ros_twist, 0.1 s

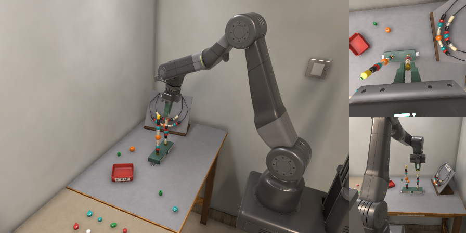R 594 -192 208, 17 0 -99, 0 -100 0, 13. Base. Camera 162 775 748, 33 -82 -47, -91 -40 5

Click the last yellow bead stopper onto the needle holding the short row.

twist: {linear: {x: 0.000, y: 0.000, z: -0.024}, angular: {x: 0.00, y: 0.00, z: 0.00}}
gripper: {position: 0.000}
cmd_vel: {linear: {x: 0.000, y: 0.000}, angular: {z: 0.00}}
